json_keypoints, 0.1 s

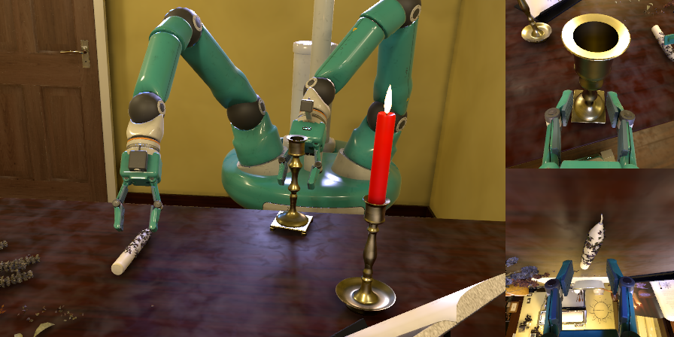R 650 -361 1011, 65 4 -76, -7 100 -1, 50. L 510 -65 1058, 76 -20 -62, -26 -97 0, 50. Camera 1517 -113 1450, -94 -4 -35, -5 100 3
{"right": {"points": [571.4, -366.0, 1101.4, 652.3, -396.0, 1010.9, 647.4, -326.1, 1010.5]}, "left": {"points": [418.5, -40.9, 1131.8, 500.9, -99.0, 1057.9, 518.8, -31.2, 1057.9]}}

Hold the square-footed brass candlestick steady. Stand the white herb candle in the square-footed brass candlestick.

{"right": {"points": [584.3, -364.4, 1082.7, 665.3, -394.8, 992.4, 660.7, -324.9, 992.0]}, "left": {"points": [433.7, -44.3, 1119.5, 521.2, -83.1, 1045.5, 528.9, -54.0, 1045.4]}}
